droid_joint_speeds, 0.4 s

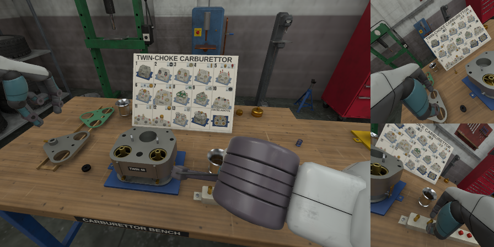R joints 124 61 -88 134 50 -86 85, 655 -209 895, 6 -1 -100, 98 -20 6, 7, tips 21 39 153, 24 78 155, 9 55 93. L joints 128 65 -72 120 72 -85 52, 702 279 1044, 0 1 -100, -100 3 0, 23, tips 21 -28 154, 23 -88 155, 8 -54 93. Torso joints 302. Camera 385 -147 1284, 80 14 -59, 16 -99 -1

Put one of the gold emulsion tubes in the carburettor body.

[-0.01, 0.00, 0.00, 0.00, -0.01, 0.01, 0.00, 1.00, 0.000, 0.014, 0.000, 0.003, -0.015, 0.000, 0.000, 0.000, 0.000, 0.00, 0.00, 0.00, 0.00, 0.00, 0.00, 0.00, 0.81, 0.000, 0.000, 0.000, 0.000, 0.000, 0.000, 0.000, 0.000, 0.000, 0.000]
